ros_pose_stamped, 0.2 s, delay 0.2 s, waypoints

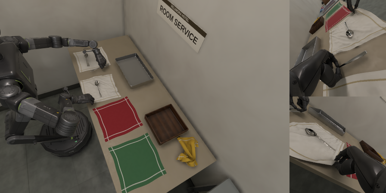R 370 -159 825, 25 8 -96, 97 -1 25, 0, tips 17 49 120, 23 59 126, 3 53 124, -13 51 122, -28 53 109. L 565 171 826, 0 -1 -100, -19 98 -1, 0, tips 18 -36 106, 20 -52 107, 6 -44 64, -10 -42 57, -21 -42 52. Base. Camera 403 -901 1875, 31 47 -82, 89 -45 8
right_pose: {position: {x: 0.3696, y: -0.1587, z: 0.8253}, orientation: {x: 0.700, y: 0.701, z: 0.120, w: 0.061}}
right_gripper: {position: 0.0000}
right_thumb: {thumb_x: 0.0170, thumb_y: 0.0487, thumb_z: 0.1199}
right_index: {index_x: 0.0228, index_y: 0.0589, index_z: 0.1255}
right_middle: {middle_x: 0.0033, middle_y: 0.0529, middle_z: 0.1238}
right_ring: {ring_x: -0.0125, ring_y: 0.0509, ring_z: 0.1216}
right_little: {little_x: -0.0279, little_y: 0.0527, little_z: 0.1090}
left_pose: {position: {x: 0.5655, y: 0.1705, z: 0.8264}, orientation: {x: -0.094, y: 0.996, z: -0.003, w: 0.002}}
left_gripper: {position: 0.0000}
left_thumb: {thumb_x: 0.0180, thumb_y: -0.0362, thumb_z: 0.1057}
left_index: {index_x: 0.0195, index_y: -0.0520, index_z: 0.1074}
left_middle: {middle_x: 0.0064, middle_y: -0.0445, middle_z: 0.0642}
left_ring: {ring_x: -0.0103, ring_y: -0.0415, ring_z: 0.0575}
left_little: {little_x: -0.0215, little_y: -0.0416, little_z: 0.0518}
base: {forward: 0.0000, left: 0.0000, turn_left: 0.000}

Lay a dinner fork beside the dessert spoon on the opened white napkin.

right_pose: {position: {x: 0.3695, y: -0.1597, z: 0.8252}, orientation: {x: 0.700, y: 0.701, z: 0.121, w: 0.061}}
right_thumb: {thumb_x: 0.0191, thumb_y: 0.0656, thumb_z: 0.1107}
right_index: {index_x: 0.0199, index_y: 0.0410, index_z: 0.1182}
right_middle: {middle_x: 0.0043, middle_y: 0.0479, middle_z: 0.1213}
right_ring: {ring_x: -0.0125, ring_y: 0.0513, ring_z: 0.1217}
right_little: {little_x: -0.0278, little_y: 0.0536, little_z: 0.1090}
left_pose: {position: {x: 0.5593, y: 0.1492, z: 0.8275}, orientation: {x: -0.098, y: 0.995, z: 0.001, w: 0.000}}
left_gripper: {position: 0.0015}
left_thumb: {thumb_x: 0.0184, thumb_y: -0.0394, thumb_z: 0.1041}
left_index: {index_x: 0.0199, index_y: -0.0493, index_z: 0.1059}
left_middle: {middle_x: 0.0064, middle_y: -0.0446, middle_z: 0.0642}
left_ring: {ring_x: -0.0096, ring_y: -0.0410, ring_z: 0.0580}
left_little: {little_x: -0.0207, little_y: -0.0408, little_z: 0.0523}
base: {forward: -0.0002, left: 0.0005, turn_left: 0.000}
